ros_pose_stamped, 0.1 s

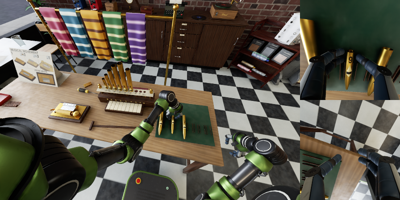R 392 -407 71, 5 -8 -100, -90 -43 -1, 39, tips 0 -29 145, 12 28 146, -12 27 146. L 557 -68 25, 0 0 -100, 4 -100 0, 27, tips 0 23 145, 12 -21 147, -12 -21 147. Base. Head 11 52. Camera 107 14 770, 61 12 -79, 20 -98 0
right_pose: {position: {x: 0.3923, y: -0.4072, z: 0.0709}, orientation: {x: 0.844, y: -0.534, z: 0.043, w: 0.019}}
right_gripper: {position: 0.0394}
right_thumb: {thumb_x: 0.0000, thumb_y: -0.0290, thumb_z: 0.1451}
right_index: {index_x: 0.0115, index_y: 0.0277, index_z: 0.1464}
right_middle: {middle_x: -0.0115, middle_y: 0.0273, middle_z: 0.1464}
left_pose: {position: {x: 0.5566, y: -0.0681, z: 0.0251}, orientation: {x: 1.000, y: 0.021, z: -0.002, w: 0.001}}
left_gripper: {position: 0.0273}
left_thumb: {thumb_x: 0.0000, thumb_y: 0.0230, thumb_z: 0.1455}
left_index: {index_x: 0.0115, index_y: -0.0215, index_z: 0.1468}
left_middle: {middle_x: -0.0115, middle_y: -0.0213, middle_z: 0.1470}
base: {forward: 0.0000, left: 0.0000, turn_left: 0.000}
head: {pan: 0.201, tilt: 0.902}

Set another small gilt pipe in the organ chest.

right_pose: {position: {x: 0.3924, y: -0.4072, z: 0.0708}, orientation: {x: 0.844, y: -0.534, z: 0.043, w: 0.020}}
right_gripper: {position: 0.0392}
right_thumb: {thumb_x: 0.0000, thumb_y: -0.0291, thumb_z: 0.1450}
right_index: {index_x: 0.0115, index_y: 0.0275, index_z: 0.1463}
right_middle: {middle_x: -0.0115, middle_y: 0.0273, middle_z: 0.1460}
left_pose: {position: {x: 0.5565, y: -0.0682, z: 0.0241}, orientation: {x: 1.000, y: 0.021, z: -0.002, w: 0.001}}
left_gripper: {position: 0.0165}
left_thumb: {thumb_x: 0.0000, thumb_y: 0.0180, thumb_z: 0.1455}
left_index: {index_x: 0.0115, index_y: -0.0155, index_z: 0.1469}
left_middle: {middle_x: -0.0115, middle_y: -0.0154, middle_z: 0.1470}
base: {forward: -0.0001, left: 0.0001, turn_left: 0.000}
